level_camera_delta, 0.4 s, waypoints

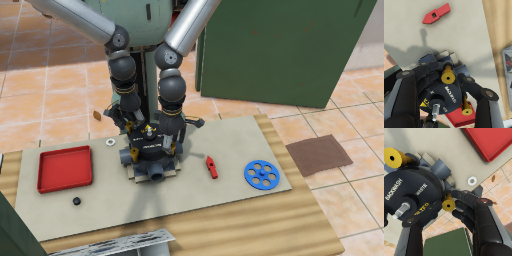R -175 774 735, -1 100 0, -90 -1 44, 22, tips 0 -19 145, 23 15 145, 0 20 147, -23 14 145. L -29 774 650, 0 100 0, -26 0 -96, 37, tips 0 28 145, 23 -26 147, 0 -27 146, -23 -26 146. Base. Camera 930, 3 73 68, 100 -4 0

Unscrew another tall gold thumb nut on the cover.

R499501500502395500485t500508498i500499500m500492498r500499500 L500499500500605500501t500500500i500500500m500500500r500500500 B500500500
